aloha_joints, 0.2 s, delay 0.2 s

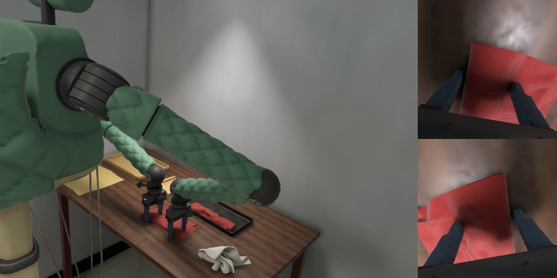R joints 54 43 -105 111 48 -66 -10, 508 -152 14, 0 0 -100, -100 -1 0, 73. L joints 54 29 -105 106 48 -71 0, 505 6 13, 0 0 -100, 100 1 0, 69. Torso joints 935. Base. Camera -443 -1088 957, 71 60 -35, 67 -74 9
[0.942, 0.504, -1.833, 1.856, 0.837, -1.242, -0.008, 0.63, 0.947, 0.755, -1.840, 1.940, 0.829, -1.148, -0.168, 0.66, 0.935, 0.000, 0.000, 0.000]

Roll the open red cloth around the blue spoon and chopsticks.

[0.941, 0.503, -1.833, 1.859, 0.836, -1.246, -0.004, 0.57, 0.943, 0.758, -1.841, 1.946, 0.824, -1.148, -0.163, 0.62, 0.935, 0.000, 0.000, 0.000]
